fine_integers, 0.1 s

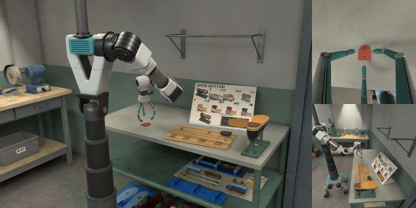R 588 45 857, 30 13 -94, -65 -69 -31, 68, tips 0 -40 199, 35 20 199, -35 20 199. Base. Camera -1065 -926 1501, 85 45 -27, 47 -88 -3
58843,4543,85746,-26639,10941,-3438,6757,0,-4026,19908,3495,2014,19893,-3452,2012,19914,0,0,0

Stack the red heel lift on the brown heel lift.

59391,4767,84559,-27853,11447,-1835,6480,0,-3989,19912,3421,1985,19894,-3377,1981,19914,-6,-14,-1
